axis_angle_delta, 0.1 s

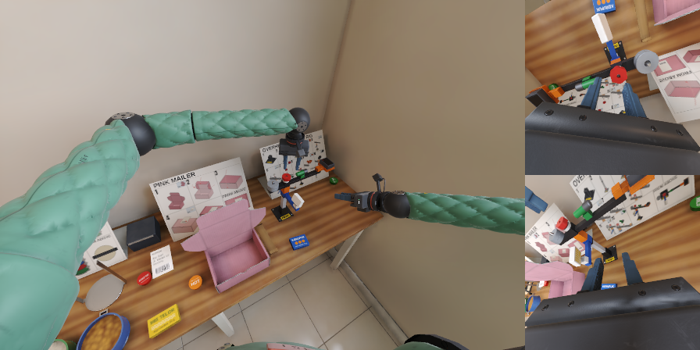R 636 -370 252, 66 53 -53, 39 -84 -37, 34. L 741 -172 335, 0 0 -100, 18 98 0, 38. Base. Camera 147 -13 864, 72 -5 -69, -7 -100 0

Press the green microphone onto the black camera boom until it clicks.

right position: 0.0 0.0 0.0
left position: 0.3 1.0 0.8; rotation: 0.72 0.64 -0.26 0.2
base: 0.0 0.0 0.0
